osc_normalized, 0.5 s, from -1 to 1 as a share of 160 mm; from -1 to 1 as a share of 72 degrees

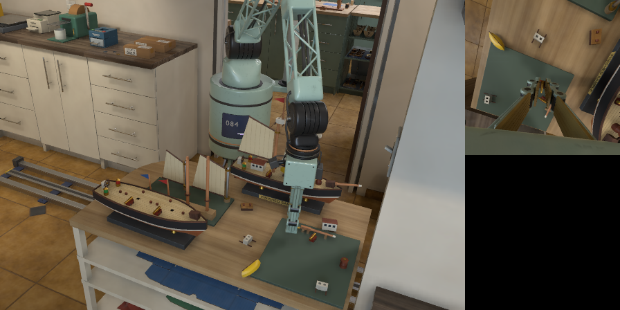R 824 272 870, 0 0 -100, -100 1 0, 14. Base. Camera 1814 217 1635, -87 -12 -49, -16 99 4

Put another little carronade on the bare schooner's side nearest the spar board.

[0.014, -0.584, 0.341, -0.002, -0.002, 0.232, 1.00, 0.000, 0.000, 0.000]
